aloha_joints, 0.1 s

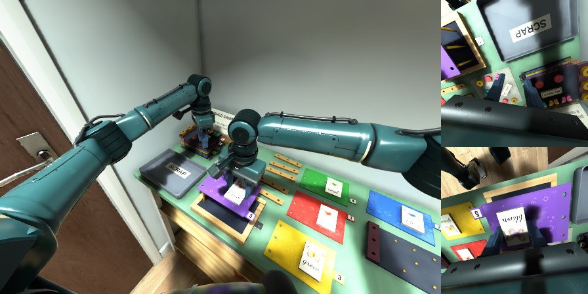R joints 92 5 -95 88 92 -85 102, 419 61 919, 1 0 -100, 32 95 1, 49. L joints 77 28 -63 60 70 -103 -24, 593 236 934, -2 0 -100, 78 62 -2, 40. Torso joints 366. Base. Camera 112 24 1307, 76 22 -61, 28 -96 0
[1.345, 0.482, -1.095, 1.051, 1.219, -1.799, -0.415, 0.37, 1.609, 0.081, -1.658, 1.534, 1.600, -1.482, 1.780, 0.44, 0.366, 0.000, 0.000, 0.000]

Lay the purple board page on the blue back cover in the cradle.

[1.345, 0.482, -1.095, 1.051, 1.219, -1.799, -0.415, 0.37, 1.597, 0.079, -1.666, 1.530, 1.589, -1.473, 1.780, 0.33, 0.366, 0.000, 0.000, 0.000]
